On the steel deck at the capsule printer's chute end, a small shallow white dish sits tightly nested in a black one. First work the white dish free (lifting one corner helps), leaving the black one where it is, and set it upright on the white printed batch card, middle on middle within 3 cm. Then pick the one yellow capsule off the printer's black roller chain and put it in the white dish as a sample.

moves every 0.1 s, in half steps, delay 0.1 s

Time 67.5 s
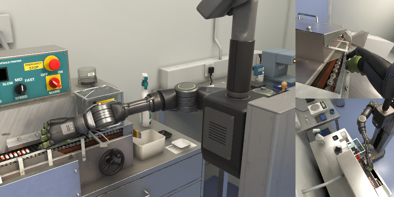C520 R416624495432555549434484426000t523556608i525577613m506550571r488546564l474544558e535593521

hold
hold
R502498498
hold
R500498500
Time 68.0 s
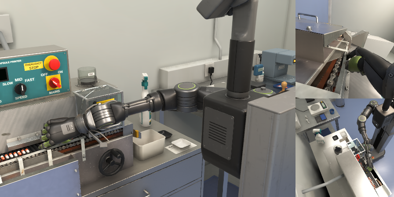C520 R416624495432555549434484426000t523556608i525577613m506550571r488546564l474544558e535593521

R500498500
hold
Rt500501500
hold
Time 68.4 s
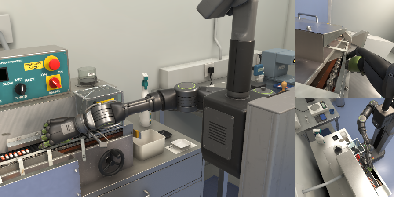C520 R416624495432555549434484426000t524556608i525577613m506550571r488546564l474544558e535593520

Rt499501500
hold
hold
Rt500499500
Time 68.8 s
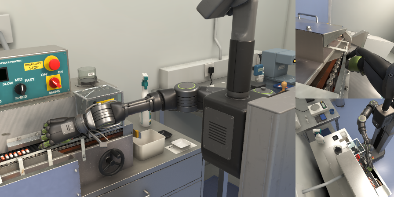C520 R416624495432555549434484426000t523557608i525577613m506550571r488546564l474544558e535593520

hold
Rt501500500
hold
hold
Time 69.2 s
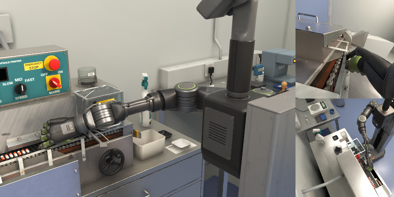C520 R416624495432555549434484426000t523556608i525577613m506550571r488546564l474544558e535593520

Rt501503498i500499500
Ri501499500
Rt501504498
Rt501505497
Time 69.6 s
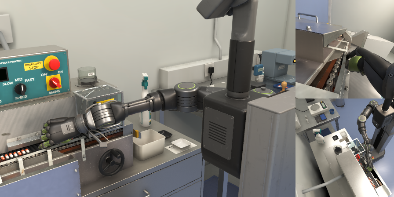C520 R416624495432555549434484426000t524558607i525577613m506550571r488546564l474544558e535593520

Rt501505497
hold
hold
Rt501501499
